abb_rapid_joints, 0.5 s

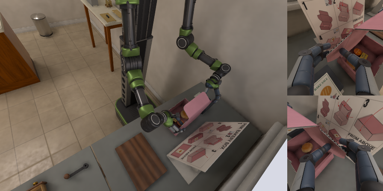R joints 16 15 68 63 -103 6, 615 -168 199, 59 62 -52, 74 -68 3, 20, tips 0 -19 146, 12 18 147, -12 18 147. L joints 14 7 79 65 -96 13, 595 148 198, 66 -54 -52, -65 -76 -3, 22, tips 0 19 145, 12 -19 146, -12 -19 146. Torso joints 843. Base. Camera 698 -589 887, -43 42 -80, 57 81 11
T_ROB_R: MoveAbsJ [16.4,15.4,68.4,62.7,-103.2,6.4], vmax, fine, tool0;
T_ROB_R: g_MoveTo 19.9;
T_ROB_R: Set_thumb [0.0,-19.0,145.7];
T_ROB_R: Set_index [11.5,18.2,147.0];
T_ROB_R: Set_middle [-11.5,17.9,146.9];
T_ROB_L: MoveAbsJ [14.0,7.1,78.8,65.1,-95.6,12.7], vmax, fine, tool0;
T_ROB_L: g_MoveTo 21.5;
T_ROB_L: Set_thumb [0.0,19.4,145.4];
T_ROB_L: Set_index [11.5,-19.1,146.4];
T_ROB_L: Set_middle [-11.5,-19.3,146.2];
Set_torso [842.8];
Set_base [0.0,0.0,0.0];

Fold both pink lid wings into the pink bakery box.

T_ROB_R: MoveAbsJ [16.6,15.3,68.4,62.3,-104.4,5.3], vmax, fine, tool0;
T_ROB_R: g_MoveTo 8.8;
T_ROB_R: Set_thumb [0.0,-14.8,144.9];
T_ROB_R: Set_index [11.5,7.3,146.1];
T_ROB_R: Set_middle [-11.5,14.4,146.2];
T_ROB_L: MoveAbsJ [14.2,7.3,78.8,64.6,-97.0,11.8], vmax, fine, tool0;
T_ROB_L: g_MoveTo 7.1;
T_ROB_L: Set_thumb [0.0,10.3,145.5];
T_ROB_L: Set_index [11.5,-10.4,146.4];
T_ROB_L: Set_middle [-11.5,-17.7,146.5];
